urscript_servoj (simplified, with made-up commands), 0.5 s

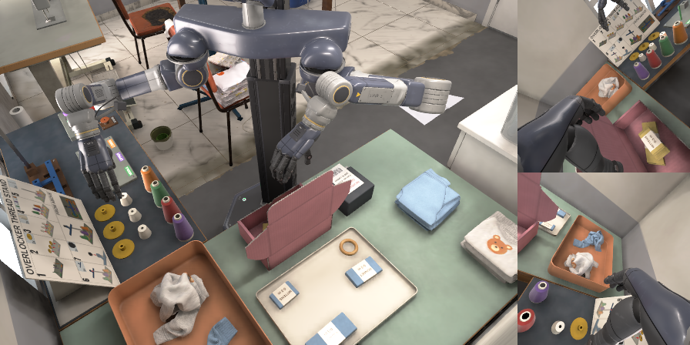R joints 64 83 -56 91 89 -88 -10, 502 -292 294, 0 0 -100, 82 57 0, 96, tips 15 -12 123, 21 106 124, 4 106 125, -13 107 122, -28 104 102. L joints 76 97 -58 124 105 -74 6, 371 181 304, 9 4 -100, -69 72 -3, 80, tips 15 1 124, 21 -94 125, 4 -94 125, -12 -95 122, -28 -94 107. Torso joints 539. Base. Camera 1034 331 1077, -61 -23 -76, -26 96 -8
right: servoj([1.1123, 1.4476, -0.9698, 1.5928, 1.5605, -1.5363, -0.1725])
right: rq_move(0)
right: set_thumb([0.015, -0.012, 0.123])
right: set_index([0.021, 0.106, 0.124])
right: set_middle([0.004, 0.106, 0.125])
right: set_ring([-0.013, 0.107, 0.122])
right: set_little([-0.028, 0.104, 0.102])
left: servoj([1.3340, 1.6865, -1.0085, 2.1639, 1.8379, -1.2876, 0.1022])
left: rq_move(42)
left: set_thumb([0.015, 0.001, 0.124])
left: set_index([0.021, -0.094, 0.125])
left: set_middle([0.004, -0.094, 0.125])
left: set_ring([-0.012, -0.095, 0.122])
left: set_little([-0.028, -0.094, 0.107])
set_torso([0.539])
set_base([0.000, 0.000, 0.0000])

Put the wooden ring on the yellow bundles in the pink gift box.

left: servoj([1.4339, 1.6431, -0.9305, 1.8662, 1.9350, -1.4826, -0.3255])
left: rq_move(41)
left: set_ring([-0.012, -0.094, 0.122])
left: set_little([-0.028, -0.096, 0.107])
set_base([0.000, 0.000, 0.0001])
